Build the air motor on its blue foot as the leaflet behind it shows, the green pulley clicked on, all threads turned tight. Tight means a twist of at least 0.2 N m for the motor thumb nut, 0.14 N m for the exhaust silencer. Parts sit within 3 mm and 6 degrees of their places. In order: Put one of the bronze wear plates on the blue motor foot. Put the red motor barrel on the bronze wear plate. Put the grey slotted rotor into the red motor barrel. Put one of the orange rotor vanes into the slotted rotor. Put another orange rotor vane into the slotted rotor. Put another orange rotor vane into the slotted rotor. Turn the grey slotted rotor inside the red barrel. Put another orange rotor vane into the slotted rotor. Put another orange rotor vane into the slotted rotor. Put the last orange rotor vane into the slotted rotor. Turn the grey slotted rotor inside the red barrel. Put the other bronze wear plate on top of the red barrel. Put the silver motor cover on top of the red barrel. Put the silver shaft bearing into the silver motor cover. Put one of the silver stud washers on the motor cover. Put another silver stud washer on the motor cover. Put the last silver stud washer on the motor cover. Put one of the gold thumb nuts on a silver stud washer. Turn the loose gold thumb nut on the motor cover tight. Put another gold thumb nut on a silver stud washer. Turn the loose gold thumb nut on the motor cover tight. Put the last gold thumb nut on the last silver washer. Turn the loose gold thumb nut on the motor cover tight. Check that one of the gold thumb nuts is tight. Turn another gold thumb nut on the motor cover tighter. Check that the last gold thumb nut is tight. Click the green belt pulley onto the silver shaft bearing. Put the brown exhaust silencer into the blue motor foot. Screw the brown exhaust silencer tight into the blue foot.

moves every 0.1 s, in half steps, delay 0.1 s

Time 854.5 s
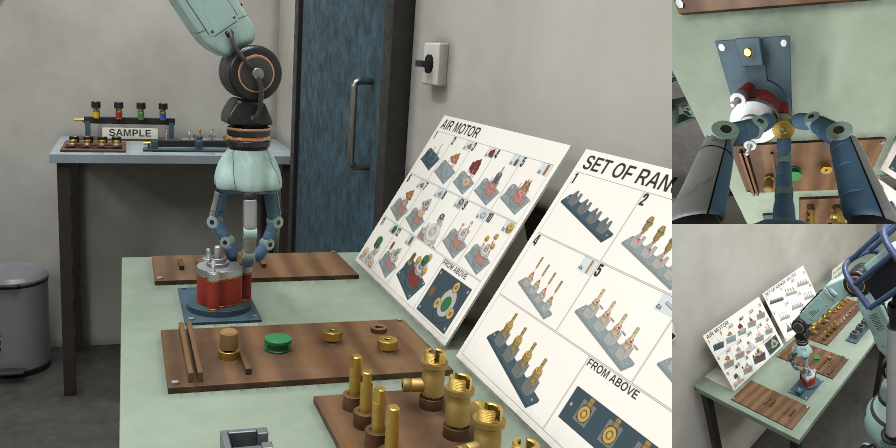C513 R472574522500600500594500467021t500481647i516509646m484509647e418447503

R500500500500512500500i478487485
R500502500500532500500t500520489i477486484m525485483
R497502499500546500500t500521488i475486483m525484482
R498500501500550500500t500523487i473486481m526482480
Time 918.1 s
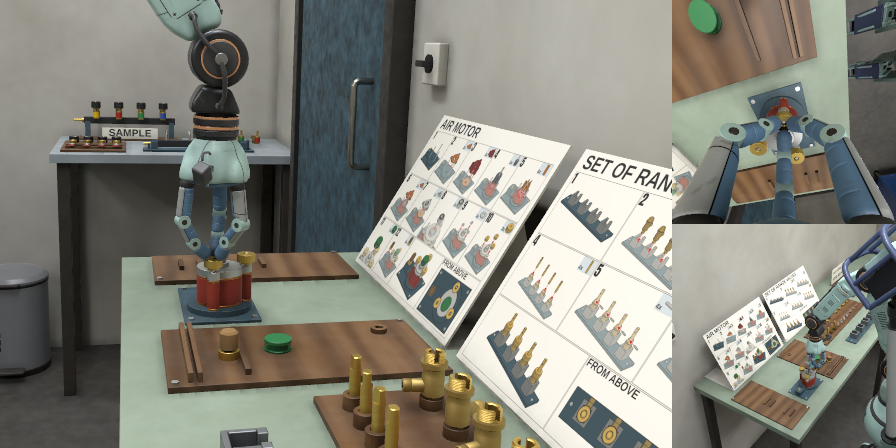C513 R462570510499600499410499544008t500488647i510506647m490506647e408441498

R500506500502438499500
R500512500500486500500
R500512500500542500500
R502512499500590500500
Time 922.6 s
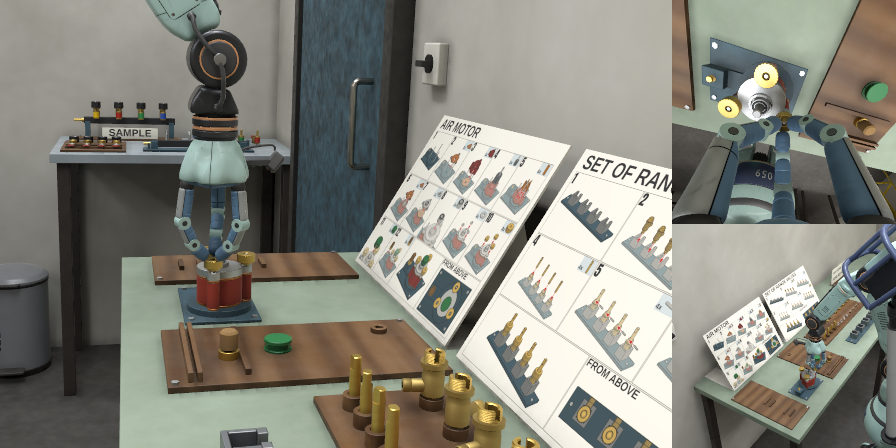C513 R462570510500600500513500401010t500488646i511507647m487506648e408441497

R500500500502388499500m502500499
R500500500502388499500
R500500500500388500500
R500502500500388500500m501499500
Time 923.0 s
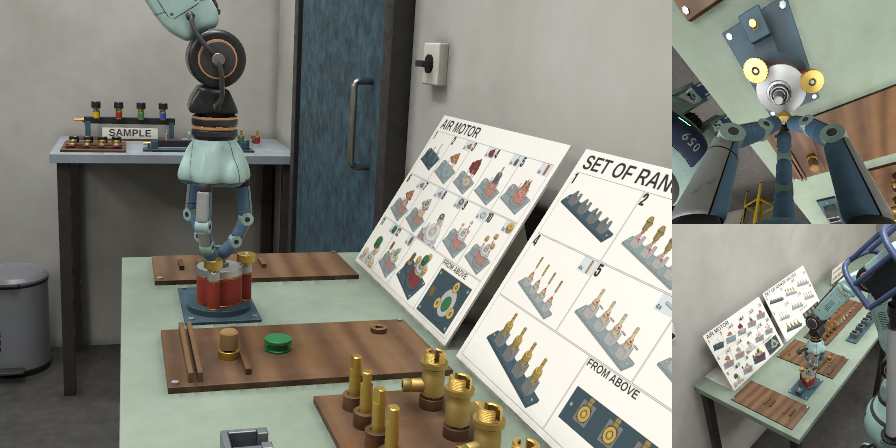C513 R462570510500600500583500444009t500488646i511507647m489507647e408441497

R500502500500390500500
R500500500500390500500
R500500500500388500500
R500500500500388500500
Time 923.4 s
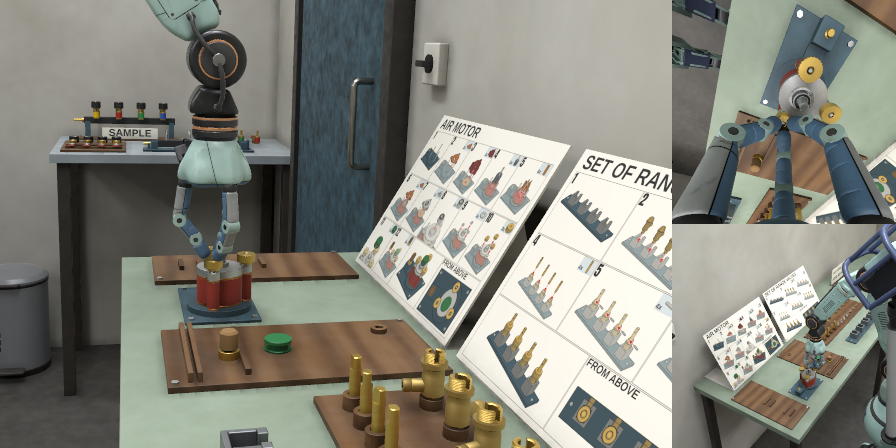C513 R462570511500600500597500525009t500488646i511507647m489506647e408441497

R500500500500388500500
R500500500500388500500
R500500500500388500500
R500500500500390500500
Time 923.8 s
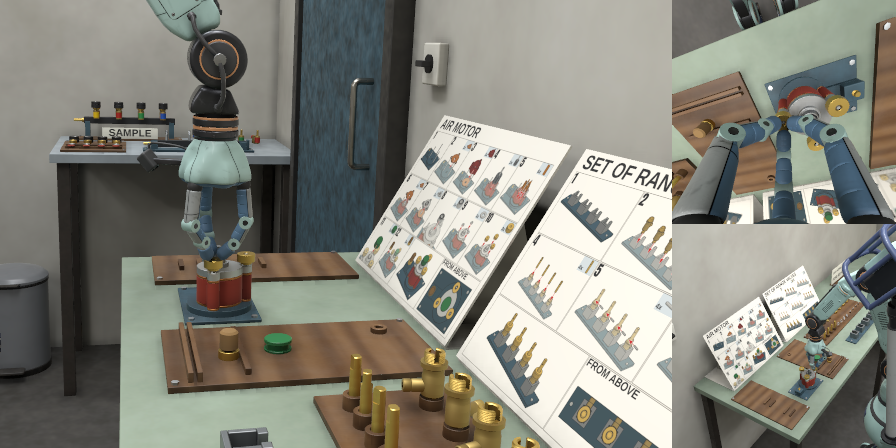C513 R462570510499600500546500589009t500488646i511507647m490506647e408441497

R500500500500386500500
R500500500500388500500
R500500500500388500500
R500500500502388499500
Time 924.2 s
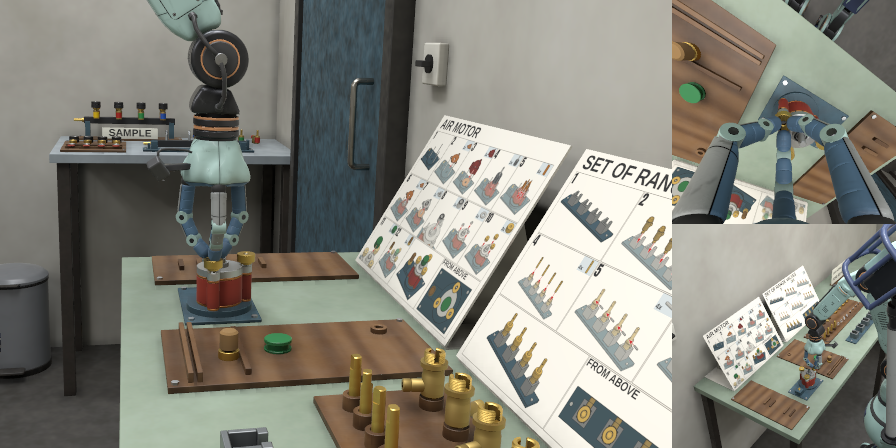C513 R462570510499600500464500593009t500488646i511507647m490506647e408441497

R500500500502388499500
R500500500499390498500
R500500500499388498500
R500502500500394500500
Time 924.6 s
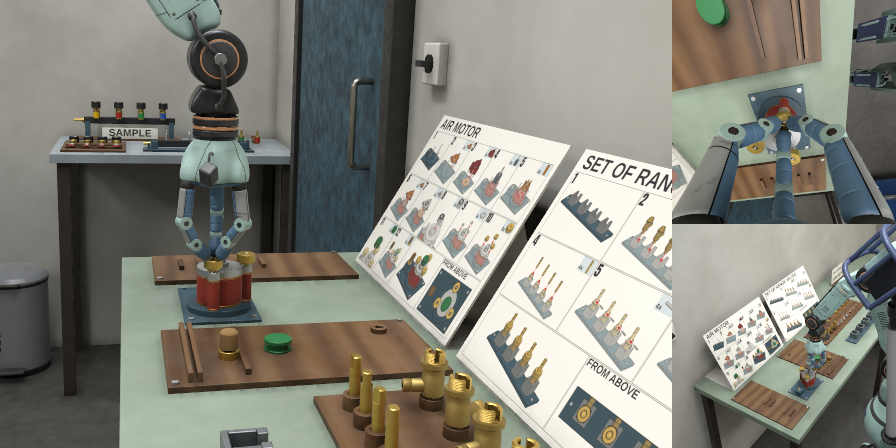C513 R462570510500600499406500535009t500488646i511507647m490506647e408441497

R500508500500434500500
R500512500500484500500
R500512500500544500500m500501500
R500512500500590500500i500499500
